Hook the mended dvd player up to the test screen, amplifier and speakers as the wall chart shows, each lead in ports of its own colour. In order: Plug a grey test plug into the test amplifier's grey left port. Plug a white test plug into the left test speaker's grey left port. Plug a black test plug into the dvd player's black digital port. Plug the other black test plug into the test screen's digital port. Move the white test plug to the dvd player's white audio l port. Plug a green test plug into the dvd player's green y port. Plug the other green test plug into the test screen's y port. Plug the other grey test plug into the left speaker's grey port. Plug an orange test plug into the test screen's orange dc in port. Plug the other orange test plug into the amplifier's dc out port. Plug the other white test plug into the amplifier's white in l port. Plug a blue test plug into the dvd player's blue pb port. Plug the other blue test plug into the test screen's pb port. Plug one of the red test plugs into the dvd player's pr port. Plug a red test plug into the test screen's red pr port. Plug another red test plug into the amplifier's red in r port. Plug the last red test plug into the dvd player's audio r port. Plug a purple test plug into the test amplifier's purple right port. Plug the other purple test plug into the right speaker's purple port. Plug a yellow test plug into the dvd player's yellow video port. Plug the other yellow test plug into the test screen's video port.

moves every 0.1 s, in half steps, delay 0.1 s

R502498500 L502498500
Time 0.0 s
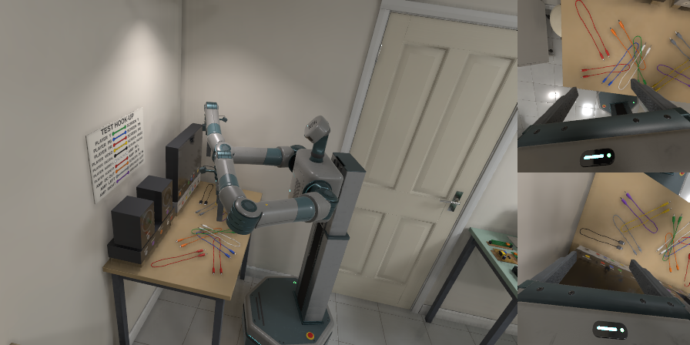C527 R450703689500600500512500401128e478672617 L482714550500600500488500599128e509659470

R502494500 L502494500
R502486500e500490502 L502486500e498490502
R504472501e500476502 L502472500e498476502
R504456501e500460500 L504456501e498460502
R504444501e500448502 L504444501e498448502
R504432501e500438502 L504432503e500440502
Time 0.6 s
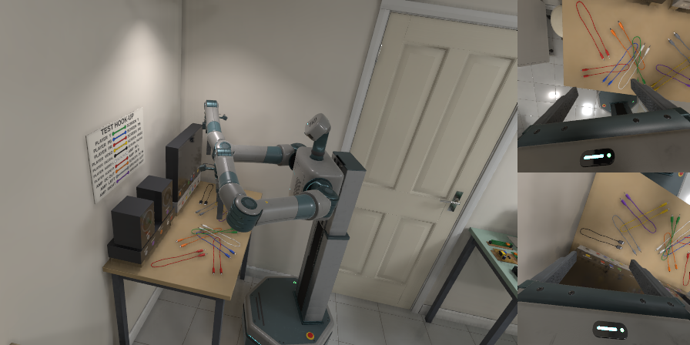C527 R450699688500600500512500401128e478666617 L482709550500600500488500599128e509653470

R502430500e499438504 L502430502e499442504
R502442502e499448504 L502442502e497450504
R502444502e500450502 L502444500e498452502
R502446502e500448502 L502446500e498450502
R502444500e500446502 L502444500e498448502
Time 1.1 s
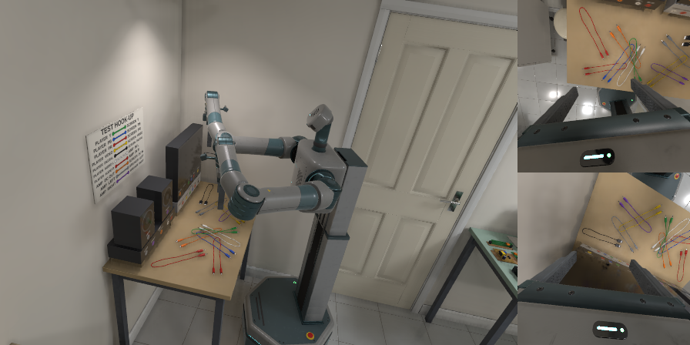C527 R450686689500600500512500401128e478653617 L482696550500600500488500599128e509641471

R504444501e500448500 L504444501e498448502
R504442501e500446500 L504442501e498446502
R502442500e500446500 L504440501e498446502
R502440500e500444502 L502440500e498444502
R502440500e500444502 L502440500e498444502
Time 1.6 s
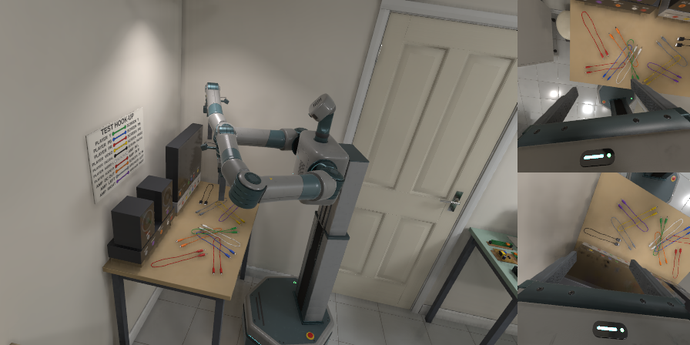C527 R450674689500600500512500401128e478642617 L482684550500600500488500599128e509629470

R504442501e500444502 L502442500e498444502
R504448501e500448500 L502448500e498448500
R504460501e500458500 L504460501e498460500
R502476500 L504474501
R502488500 L502488500
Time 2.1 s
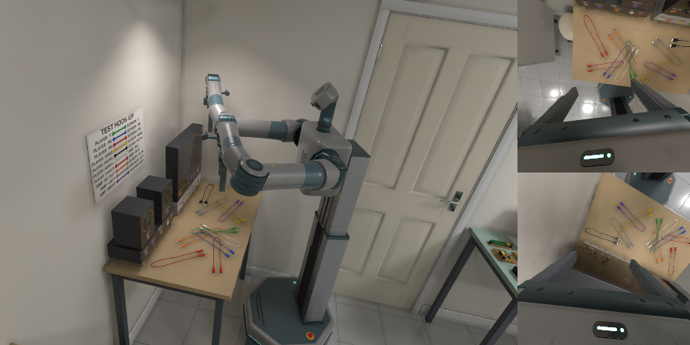C527 R450663689500600500512500401128e478632617 L482674550500600500488500599128e509619470

hold
hold
hold
hold
B500501499
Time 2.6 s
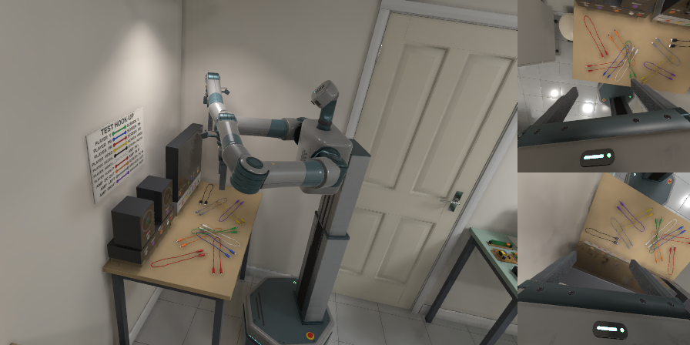C527 R450663688500600500512500401128e478631617 L482673550500600500488500599128e509619470

B501508496
B502519490
B503530483
B504540478
B505550474
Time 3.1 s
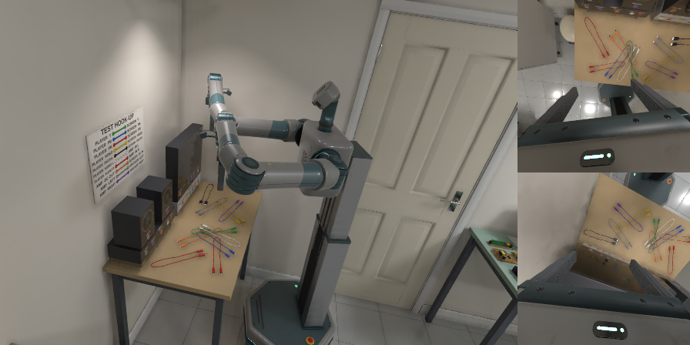C527 R455663684500600500507500400128e480631611 L480673544500600500493500600128e503619463

B506557469
B507561466
L502498502 B507563465
B507564465
B507562466
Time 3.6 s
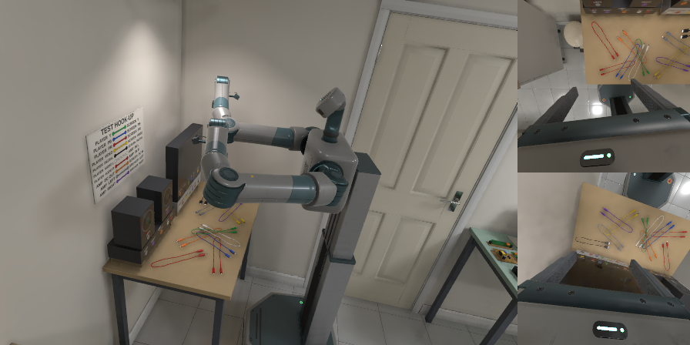C527 R467663668500600500495500400128e482631593 L474673526500600500506500600128e487619443

B507558468
B506552472
B505545476
B503535481
B502523487
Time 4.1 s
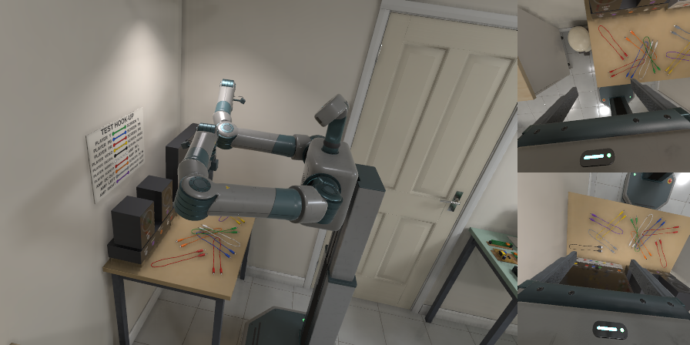C527 R474662654500600501485501401128e482631579 L467674512500600501516499599128e471619429

B501512493
hold
hold
hold
hold
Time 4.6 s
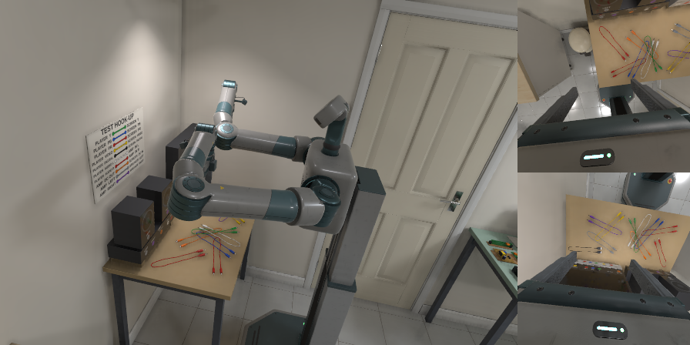C527 R476663654500600500483500401128e482631577 L466673512500600500517500599128e470619428

hold
hold
hold
hold
R510500504500500498460 L504498499
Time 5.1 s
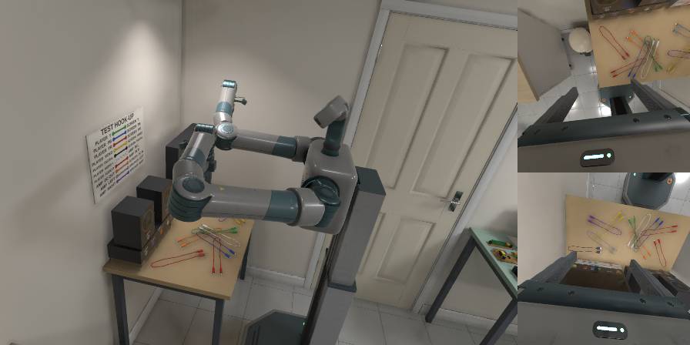C527 R475663653500600500483500401128e482631577 L466673511500600500517500599128e470619428

R540506517506500487460e500498500 L509502485
R574510531511498471460e501488494 L514506464
R603510540515498460460e501490496 L525512437
R616504543517496452460e500512502 L533516414
R623496538516496446480 L540520397
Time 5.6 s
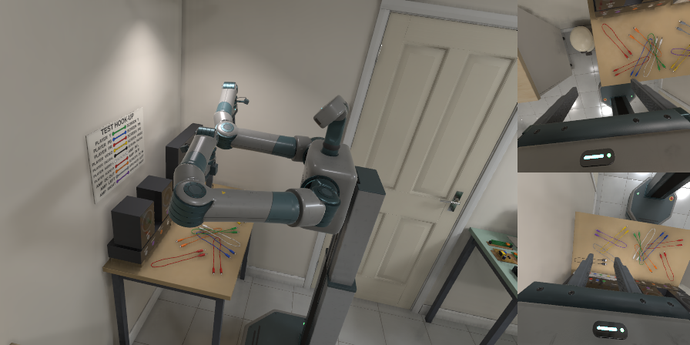C527 R489665660519598507485510402039e482630576 L469675503500600500517500599128e473621419

R626486534516498444500 L542522390
R625476526515498440500 L542522386e560524391
R625468518511500439500 L544524386e568522390
R621458507509502435500e503578509 L545524384e578522390
R616450498507502434500e505588509 L547524384e586524391
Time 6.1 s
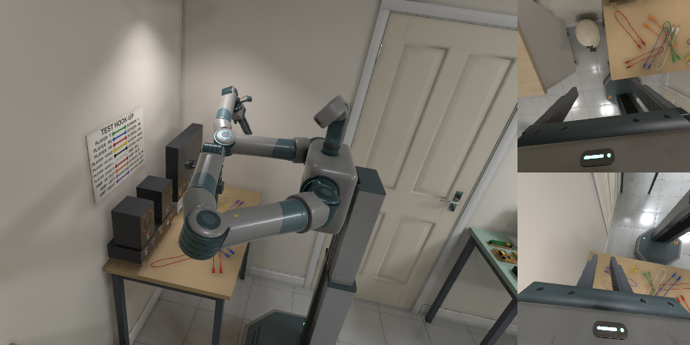C527 R515660665557581517494524403030e482642577 L478680479499600501517499599128e487626396

R604440486506504432500 L545522384
R594432474504506432500 L544524386
R580426459502510429500 L544524386
R568422447500514429500 L546524386
R550422434500516431500 L544522386
